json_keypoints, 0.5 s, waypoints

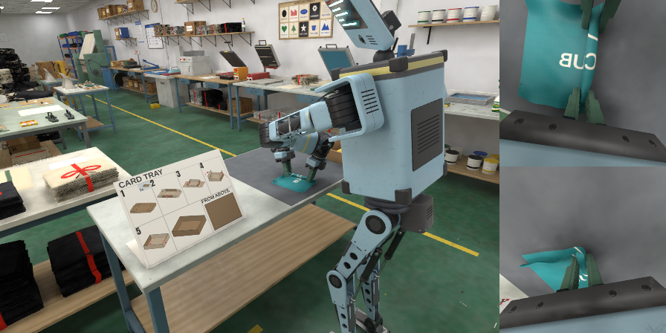R 442 38 818, -31 5 -95, 14 -99 -10, 14. L 324 12 818, 24 14 -96, 14 -98 -11, 12. Base. Camera -526 1073 1474, 71 -58 -40, -64 -76 -5
{"right": {"points": [479.2, 31.8, 932.4, 439.7, 55.0, 820.1, 444.5, 21.1, 816.7]}, "left": {"points": [295.0, -5.2, 933.6, 326.1, -3.8, 816.6, 321.5, 28.1, 820.2]}, "base": [0.0, 0.0, 0.000]}

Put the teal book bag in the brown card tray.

{"right": {"points": [475.8, 44.9, 953.0, 438.2, 58.5, 839.0, 442.0, 31.4, 837.8]}, "left": {"points": [293.0, 9.6, 954.0, 324.8, 8.4, 837.7, 321.3, 32.8, 839.1]}, "base": [0.0, -0.2, 0.001]}
